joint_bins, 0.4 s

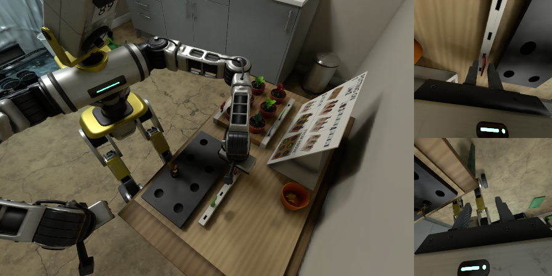R joints 119 42 -123 95 -55 90 46, 403 -220 174, -34 2 -94, -6 -100 0, 54. L joints 86 36 -92 84 -98 96 -27, 499 224 86, -5 20 -98, -97 -26 0, 22. Torso joints 335. Base. Camera 702 -84 748, -46 38 -81, 64 77 0

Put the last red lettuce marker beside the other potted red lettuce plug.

128 128 128 128 128 128 128 124 128 128 128 128 128 128 128 0 128 128 128 128
